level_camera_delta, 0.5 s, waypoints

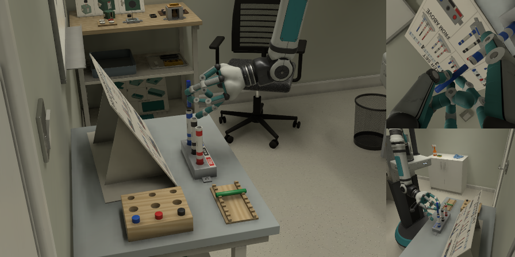R -19 521 1289, -96 27 -5, 5 -1 -100, 14, tips 0 -8 147, 85 -28 147, 10 15 149, -10 15 149, 20 6 93. Base. Camera 714, -1 44 90, 100 3 0

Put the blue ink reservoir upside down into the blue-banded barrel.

R500523501499500500486t500504497i500500500m499497498r501497498l500500500 B500500500
